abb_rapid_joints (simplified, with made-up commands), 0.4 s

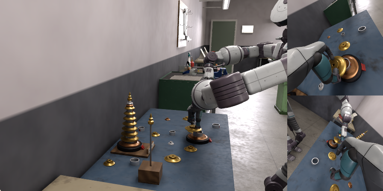R joints 126 87 -112 118 121 -61 -64, 506 -369 243, 0 3 -100, 11 99 3, 39, tips 21 17 146, 22 99 146, 9 54 92. L joints 97 45 -101 120 52 -41 28, 569 -6 90, 1 -2 -100, -50 87 -3, 22, tips 25 -30 134, 25 -89 135, 9 -56 78. Torso joints 481. Base. Camera 452 1531 603, 26 -94 -21, -96 -27 1
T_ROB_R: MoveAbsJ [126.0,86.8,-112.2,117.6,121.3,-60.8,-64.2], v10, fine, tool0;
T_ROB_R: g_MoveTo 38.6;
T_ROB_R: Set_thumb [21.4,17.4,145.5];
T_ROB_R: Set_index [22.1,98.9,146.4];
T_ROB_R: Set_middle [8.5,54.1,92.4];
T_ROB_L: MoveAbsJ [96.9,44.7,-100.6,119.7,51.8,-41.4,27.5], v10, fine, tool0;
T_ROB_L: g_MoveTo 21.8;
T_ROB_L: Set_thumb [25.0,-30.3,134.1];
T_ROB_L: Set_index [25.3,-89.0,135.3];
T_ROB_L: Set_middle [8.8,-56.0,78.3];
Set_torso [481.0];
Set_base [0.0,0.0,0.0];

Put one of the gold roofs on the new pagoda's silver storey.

T_ROB_R: g_MoveTo 38.8;
T_ROB_R: Set_thumb [21.0,17.4,145.8];
T_ROB_R: Set_index [22.1,98.7,146.7];
T_ROB_R: Set_middle [8.6,54.0,92.1];
T_ROB_L: MoveAbsJ [93.7,42.9,-99.8,121.4,46.1,-43.7,31.9], v100, fine, tool0;
T_ROB_L: g_MoveTo 6.9;
T_ROB_L: Set_thumb [25.9,-49.1,125.4];
T_ROB_L: Set_index [28.0,-71.8,127.9];
T_ROB_L: Set_middle [8.8,-55.4,78.9];
Set_base [0.1,0.1,0.0];
